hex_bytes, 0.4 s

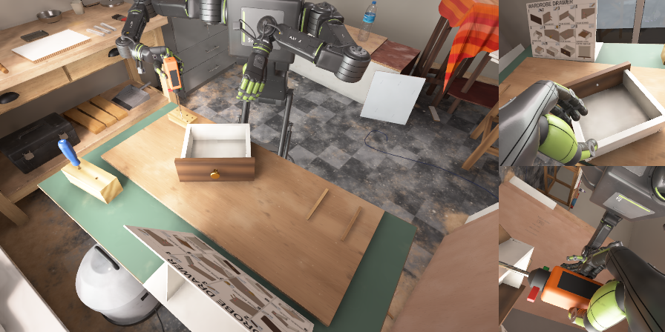R -275 525 928, 50 22 -84, 86 -9 49, 36, tips 12 20 124, 24 70 125, 8 72 125, -10 43 56, -22 42 51. L -23 536 830, -41 91 -2, -2 1 100, 36, tips 15 -21 124, 21 -73 126, 4 -72 125, -12 -73 122, -28 -75 109. Base. Camera 1594, 1 74 67, 100 -1 0

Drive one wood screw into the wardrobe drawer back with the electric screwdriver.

7456968548B78539ABC938008008008008008008008008008008008008008008008008008008008008009F1800800800800800800800800800800800800800800800800800800
